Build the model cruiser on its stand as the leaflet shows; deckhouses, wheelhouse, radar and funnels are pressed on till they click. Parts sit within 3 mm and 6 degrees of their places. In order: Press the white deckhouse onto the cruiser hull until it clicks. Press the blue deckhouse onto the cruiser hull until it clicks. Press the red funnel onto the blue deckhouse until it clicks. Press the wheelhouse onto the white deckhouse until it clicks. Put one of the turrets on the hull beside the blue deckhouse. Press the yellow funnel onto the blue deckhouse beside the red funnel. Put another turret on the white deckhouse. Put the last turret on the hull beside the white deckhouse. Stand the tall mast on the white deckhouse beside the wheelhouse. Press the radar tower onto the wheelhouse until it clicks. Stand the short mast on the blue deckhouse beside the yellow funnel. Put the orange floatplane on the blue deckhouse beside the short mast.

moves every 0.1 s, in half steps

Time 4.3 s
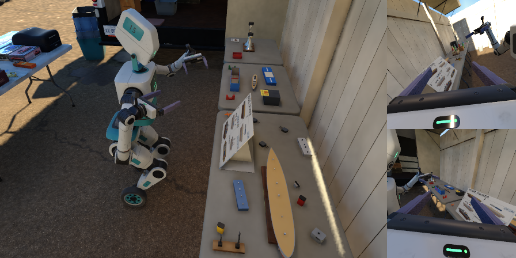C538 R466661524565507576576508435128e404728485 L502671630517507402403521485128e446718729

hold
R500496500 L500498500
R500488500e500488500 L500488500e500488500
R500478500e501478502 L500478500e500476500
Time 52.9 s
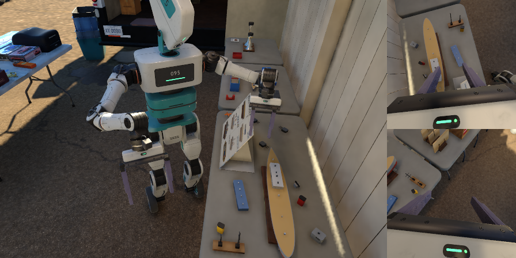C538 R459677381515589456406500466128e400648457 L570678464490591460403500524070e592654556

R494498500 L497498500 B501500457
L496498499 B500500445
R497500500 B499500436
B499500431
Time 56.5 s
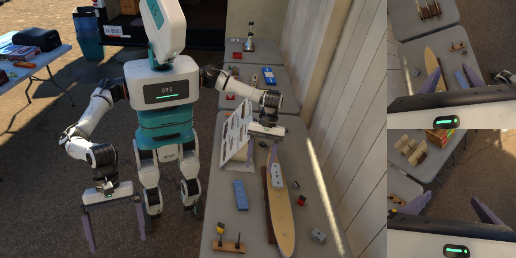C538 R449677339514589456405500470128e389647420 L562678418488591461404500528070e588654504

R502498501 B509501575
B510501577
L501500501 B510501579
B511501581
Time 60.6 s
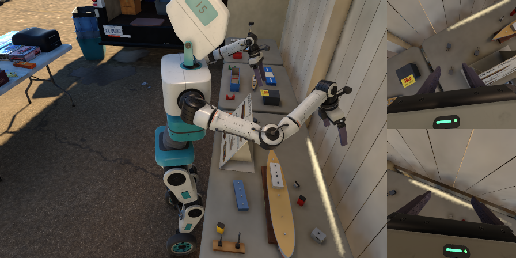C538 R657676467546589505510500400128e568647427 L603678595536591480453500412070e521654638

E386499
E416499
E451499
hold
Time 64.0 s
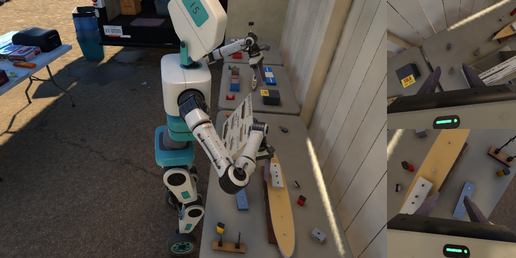C538 R569729443506597475402500479080e531667393 L603678595536591480453500412070e521654638

R428552518506532501500
R437554511504524502500
R455552504501512502500
R477540500501504502500
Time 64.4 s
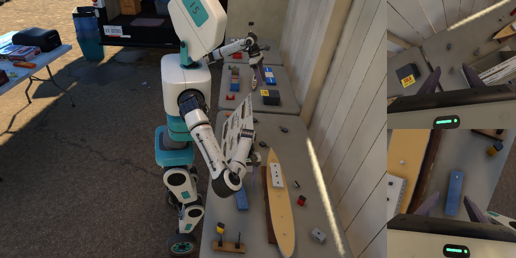C538 R556740445501597477400500496080e525671392 L603678595536591480453500412070e521654638

R493526498
R500512497
hold
hold
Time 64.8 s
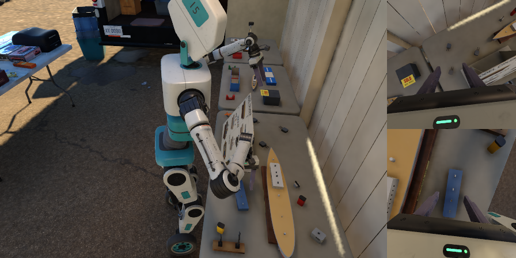C538 R555744445501597477400500497080e524672392 L603678595536591480453500412070e521654638

R499510496500500500492
R497522492
R494534489500502500500
R497538490
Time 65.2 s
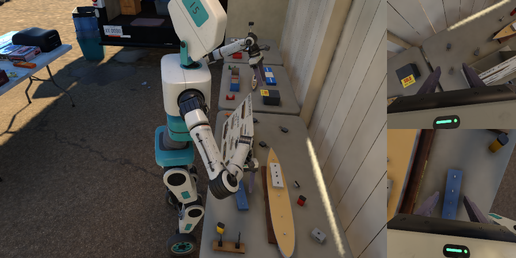C538 R555747444500597477400500497080e523672391 L603678595536591480453500412070e521654638

R498532491
R501522494
hold
R500502500
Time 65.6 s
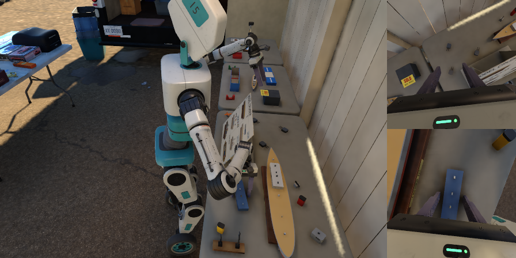C538 R554754442500597477400500498072e522673391 L603678595536591480453500412070e521654638

hold
R500500500502500499464
hold
hold
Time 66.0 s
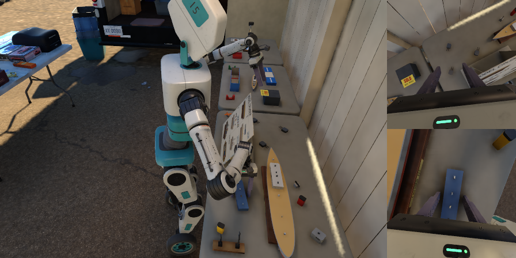C538 R554754442501598478400500498072e521672391 L603678595536591480453500412070e521654638

hold
hold
hold
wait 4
R500484500
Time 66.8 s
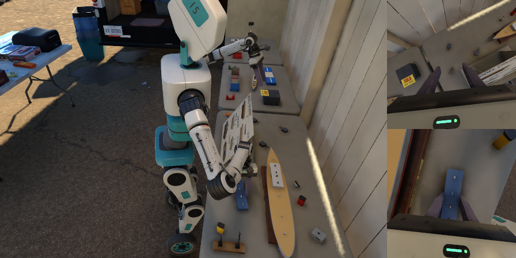C538 R554754442501598478400500498047e521672391 L603678595536591480453500412070e521654638

R501466502500498500500
R503444500498490501500
R503430500498478501500
R506438501500470500500
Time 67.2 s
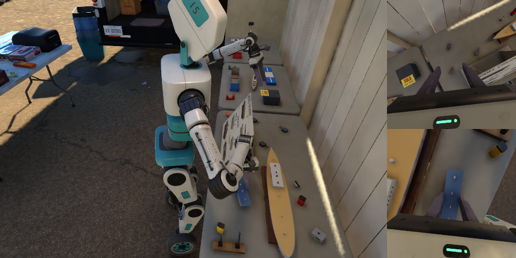C538 R555742442503597478401500489047e522668389 L603678595536591480453500412070e521654638

R508452501500464500500
R511460501500462500500
R511464501500462500500
R514466502500462500500
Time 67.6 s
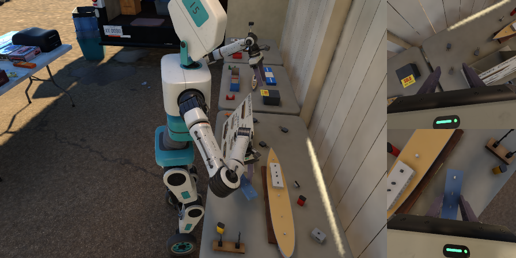C538 R557733442509597479408500462047e523663387 L603678595536591480453500412070e521654638

R515466503500462500500
R518468504500462500500
R521470504500462500500
R524472504500464500500
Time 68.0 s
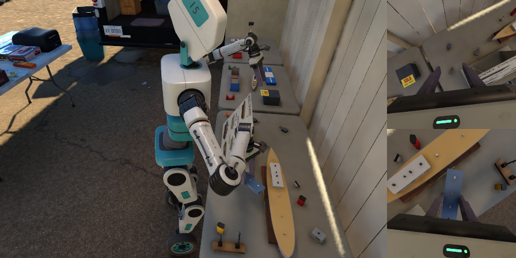C538 R561726443515597483423500436047e523658385 L603678595536591480453500412070e521654638

R526472505500464500500e505480496
R531476507500462500500e506482498
R532482505500462500500e504486499
R533486507500462500500
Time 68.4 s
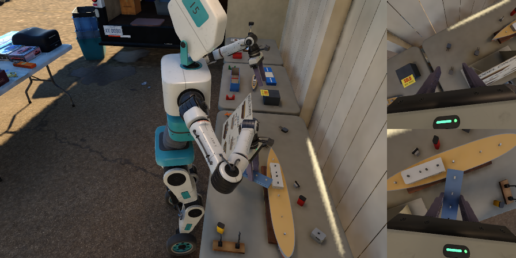C538 R568720444519597487444500417047e524654384 L603678595536591480453500412070e521654638

R536488507500462500500
R536492507500462500500
R536496507502462499500
R538498506500462497500
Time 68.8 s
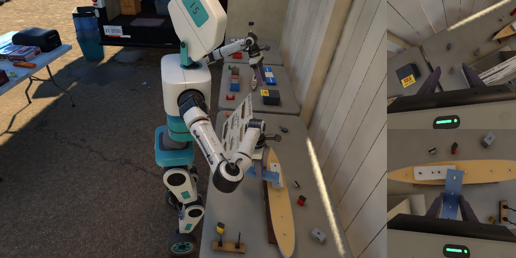C538 R575719446521598494471500404047e525654385 L603678595536591480453500412070e521654638

R538498506499462498500
R536500505500462500500
R537500499500462500500
R536500495500462500500
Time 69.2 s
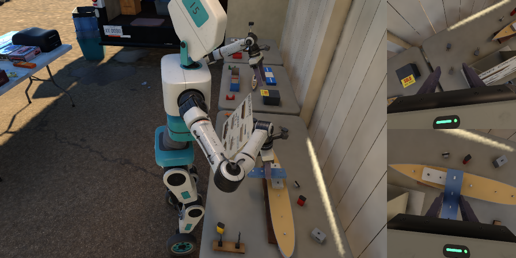C538 R584719447522597500499500400047e526654385 L603678595536591480453500412070e521654638

R535500493500462500500
R531500488500462500500
R529498482499462498500
R526498478499462498500
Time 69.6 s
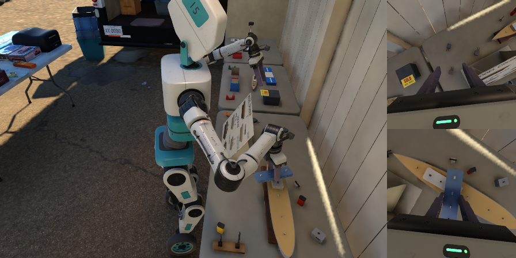C538 R591719444521598506528500404047e526652385 L603678595536591480453500412070e521654638

R520500474500462500500
R515500471500462500500
R510498467500462500500
R504498466500462500500
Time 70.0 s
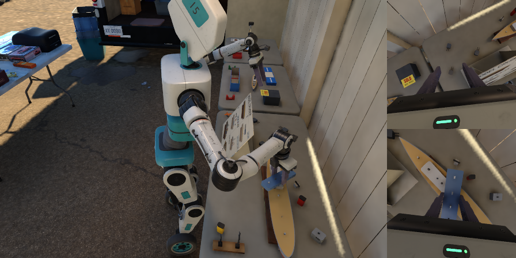C538 R594718438519598512555500416047e523650383 L603678595536591480453500412070e521654638

R501500466500462500500
R499502466500462500500
R497502464500462500500
R497502464498460501500
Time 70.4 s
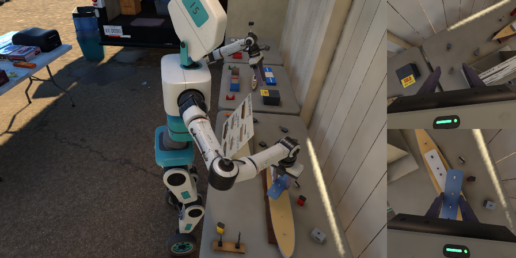C538 R595719430514597517576500435047e520646381 L603678595536591480453500412070e521654638

R497502464498460501500
R496504465500462500500
R496508465499462498500
R497512464499462498500
